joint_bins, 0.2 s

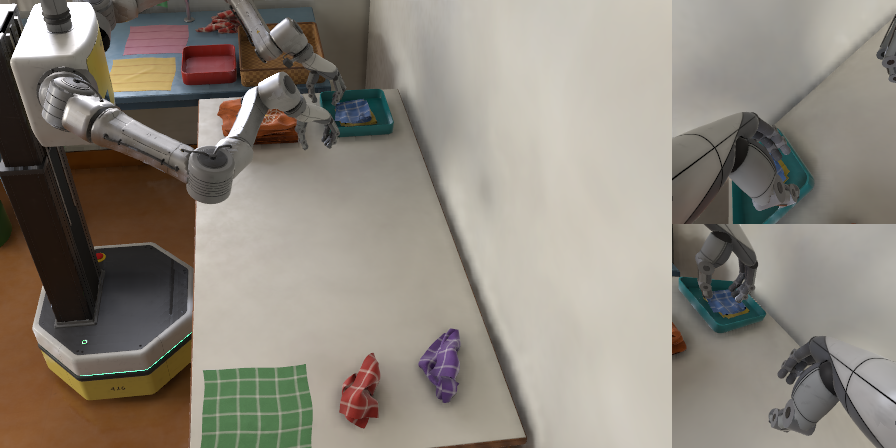R joints 66 48 -66 111 46 -71 63, 686 -98 148, 1 0 -100, 96 29 1, 45, tips 14 20 134, 25 81 135, 6 81 135, -11 82 132. L joints 85 51 -93 102 52 -54 77, 739 124 145, 0 0 -100, -99 15 0, 44, tips 14 -20 134, 25 -81 135, 6 -81 135, -11 -82 131. Torso joints 677. Base. Camera 515 -1670 1288, 11 73 -68, 99 -13 2

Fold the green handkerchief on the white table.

120 139 129 142 123 125 136 111 128 128 128 128 128 128 128 128 128 128 128 128 130 121 128 140 120 116 146 109 128 128 128 128 128 128 128 128 128 128 128 128 128 128 128 128
